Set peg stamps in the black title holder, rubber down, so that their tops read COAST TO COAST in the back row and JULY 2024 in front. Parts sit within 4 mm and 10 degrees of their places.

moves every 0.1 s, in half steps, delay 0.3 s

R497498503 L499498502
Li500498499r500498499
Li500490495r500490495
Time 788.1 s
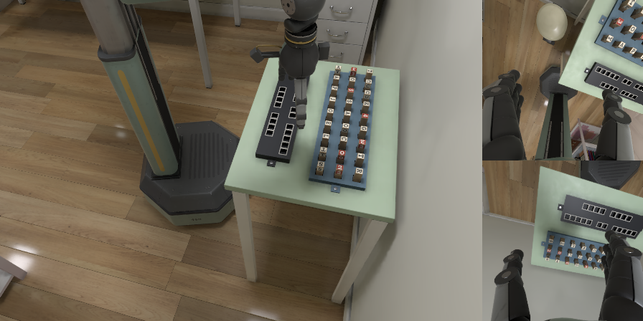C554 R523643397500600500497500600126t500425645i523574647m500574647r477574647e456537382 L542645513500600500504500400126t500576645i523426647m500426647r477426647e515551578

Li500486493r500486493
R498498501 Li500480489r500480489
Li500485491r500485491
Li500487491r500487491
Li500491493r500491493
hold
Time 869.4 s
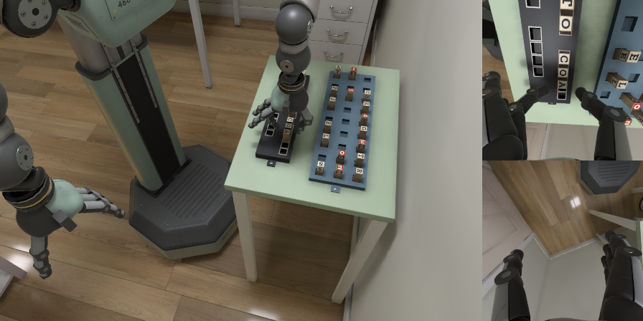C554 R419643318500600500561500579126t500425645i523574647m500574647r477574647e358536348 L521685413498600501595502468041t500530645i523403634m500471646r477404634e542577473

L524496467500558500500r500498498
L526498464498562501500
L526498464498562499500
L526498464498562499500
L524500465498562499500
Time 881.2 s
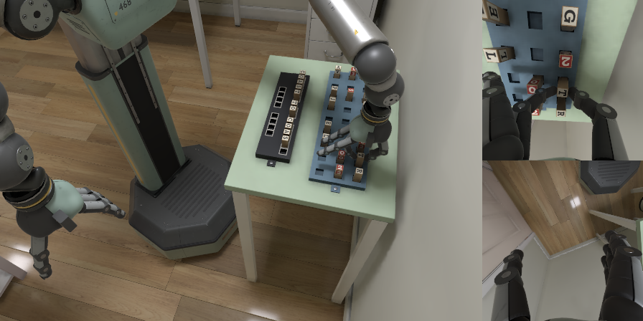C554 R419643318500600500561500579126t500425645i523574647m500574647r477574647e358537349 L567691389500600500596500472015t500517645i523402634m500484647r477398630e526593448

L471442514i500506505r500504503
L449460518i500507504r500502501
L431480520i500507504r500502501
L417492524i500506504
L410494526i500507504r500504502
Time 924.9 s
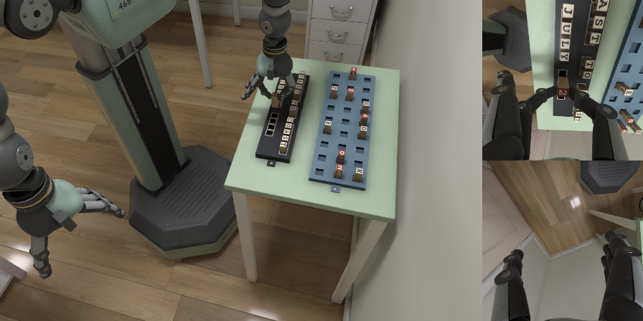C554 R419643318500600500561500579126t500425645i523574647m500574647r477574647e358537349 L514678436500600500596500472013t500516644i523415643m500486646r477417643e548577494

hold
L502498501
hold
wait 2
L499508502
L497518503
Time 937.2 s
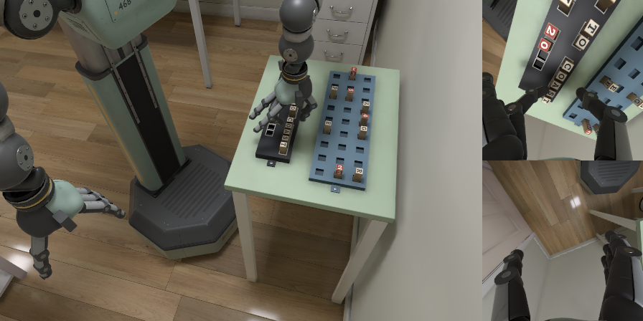C554 R419643318500600500561500579126t500425645i523574647m500574647r477574647e358537349 L524682416500600500599500517043t500531645i523398630m500471646r477400632e545581480

L554502436498440501500e478522448
L554504436500440500500e469522436
L552506439499440498500
L547508442499444498500
L541504452498454499500
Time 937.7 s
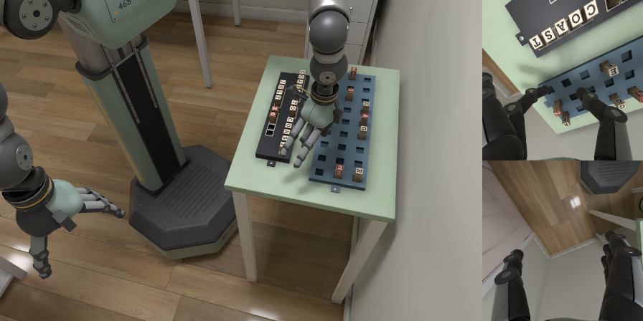C554 R419643318500600500561500579126t500425645i523574647m500574647r477574647e358537349 L540682396499600500569500572043t500531645i523398629m500470646r477397629e539582467

L532506465499464498500
L521506478499476498500
L511506489498486499500
L506502498
hold
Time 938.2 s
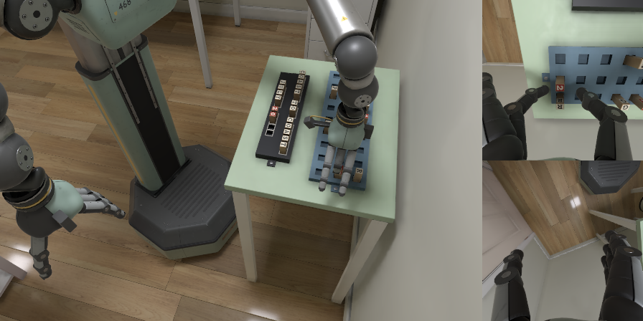C554 R419643318500600500561500579126t500425645i523574647m500574647r477574647e358537349 L551684383500600500534500594043t500531645i523398629m500470646r477397629e528589450

hold
hold
hold
hold
hold
L497498505
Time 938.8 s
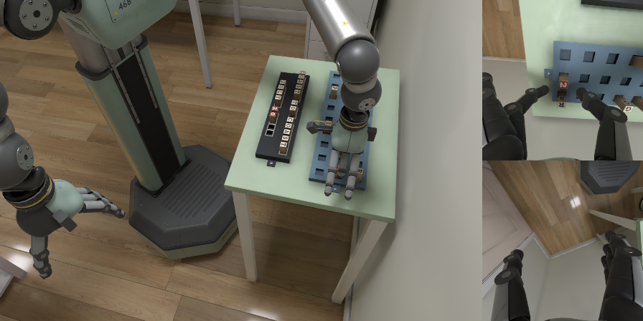C554 R419643318500600500561500579126t500425645i523574647m500574647r477574647e358537349 L552685381501600499528501596043t500531645i523398629m500470646r477397629e525591447

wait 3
L499508504t500497500m500503500
L500518506t500493500m500506500
L500522506t500490500m500509500
L499518504t500488500m500511500
L499514502500500500500t500489500m500511500
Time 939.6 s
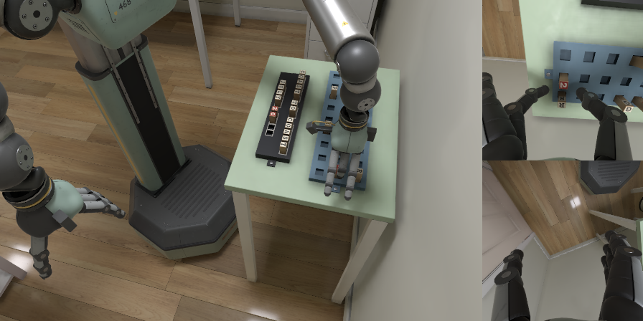C554 R419643318500600500561500579126t500425645i523574647m500574647r477574647e358537349 L552686381501600499528501596043t500531645i523398629m500471646r477397629e525591447

L497512503t500497499i500501501m500504499r500501501
L497508503t500499500i500499500m500499500r500500501
Lt500498500m500501500
Lt500499500m500502500
Lt500496499i500502502m500507498r500502502
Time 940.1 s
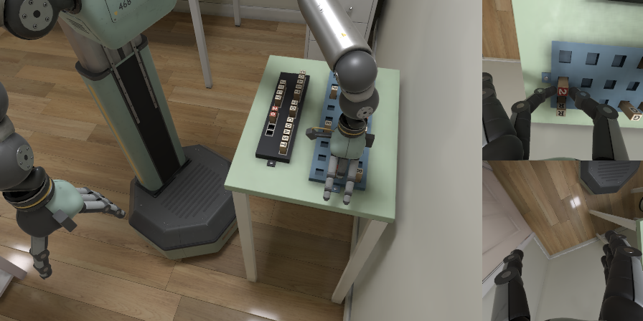C554 R419643318500600500561500579126t500425645i523574647m500574647r477574647e358537349 L552691381500600500528500596017t500518645i523398629m500484646r477398629e524594446

L500488506t500498500i500500499m500501500r500499499
L499476504t500499500
L499458504t500496499i500500499m500505499r500500499
L495444505500502500500t500493497i500502502m500511496r500504503
L491438513500508500500t500492497i500504503m500512495r500507505e517450516
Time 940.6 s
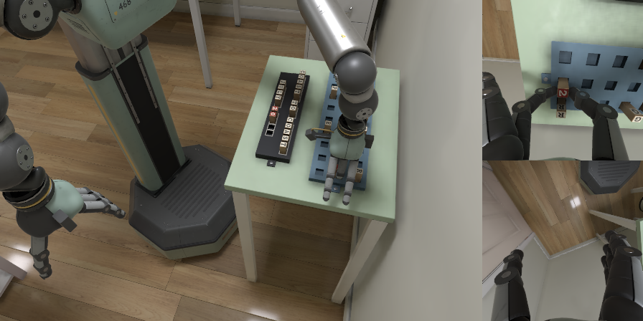C554 R419643318500600500561500579126t500425645i523574647m500574647r477574647e358537349 L552691381501600500528500596015t500517645i523399631m500485646r477399631e524594446

L481444524501518502500t500492497i500506504m500512495r500506505e526446526
L470464537500532500500i500506504r500504503e532456541
L458480546500544500500i500507504m500511496
L451492556501552502500i500507504r500501501
L447494559501558502500i500507504
